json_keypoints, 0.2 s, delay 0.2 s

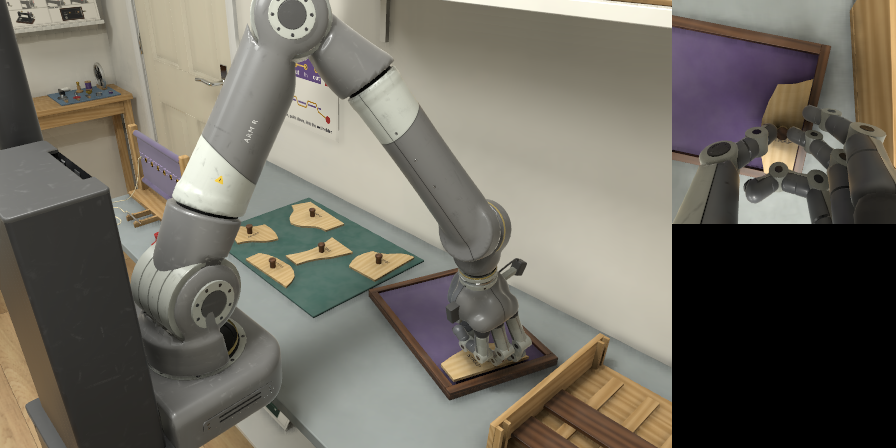R 491 -224 54, 26 0 -97, -20 -98 -5, 12, tips 0 -21 177, 30 33 178, 0 14 174, -30 -25 119. Camera -224 -632 733, 59 65 -48, 74 -67 -1
{"arm": {"points": [460.3, -223.9, 169.7, 494.5, -209.0, 54.6, 488.0, -239.9, 53.0], "thumb": [0.0, -20.9, 176.5], "index": [30.3, 32.5, 178.2], "middle": [0.0, 14.0, 174.2], "ring": [-30.3, -25.4, 119.3]}}

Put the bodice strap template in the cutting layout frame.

{"arm": {"points": [457.8, -225.0, 161.4, 490.8, -215.9, 46.0, 486.7, -235.4, 45.0], "thumb": [0.0, -9.1, 172.5], "index": [30.3, 32.5, 178.4], "middle": [0.0, 0.0, 168.0], "ring": [-30.3, -25.7, 118.5]}}
